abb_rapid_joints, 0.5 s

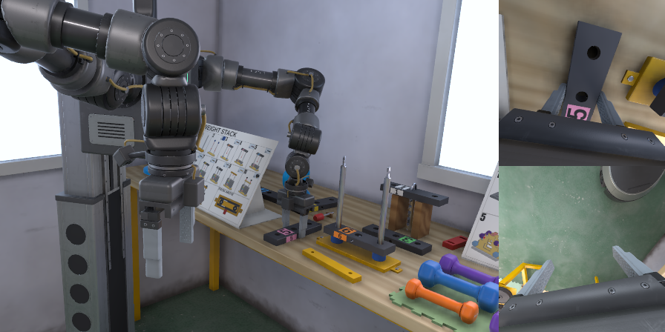R joints -13 109 7 117 -75 14 122, 354 -551 1014, 0 0 -100, 0 100 0, 110. L joints 86 20 -124 106 -57 -13 49, 444 168 775, 1 0 -100, 83 -56 1, 56. Torso joints 745. Base. Camera 605 -1134 1308, -22 94 -25, 97 24 3
T_ROB_R: MoveAbsJ [-13.5,109.5,7.1,116.6,-75.1,13.7,122.0], vmax, fine, tool0;
T_ROB_R: g_MoveTo 110.0;
T_ROB_L: MoveAbsJ [86.4,19.8,-123.8,105.8,-56.5,-12.7,49.0], vmax, fine, tool0;
T_ROB_L: g_MoveTo 56.0;
Set_torso [745.4];
Set_base [0.0,0.0,0.0];

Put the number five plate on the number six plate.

T_ROB_R: MoveAbsJ [-12.6,109.0,6.6,116.8,-75.5,13.6,121.7], vmax, fine, tool0;
T_ROB_L: MoveAbsJ [88.3,20.3,-122.9,108.4,-58.2,-12.0,51.0], vmax, fine, tool0;
T_ROB_L: g_MoveTo 45.9;
Set_base [-0.1,0.0,0.0];
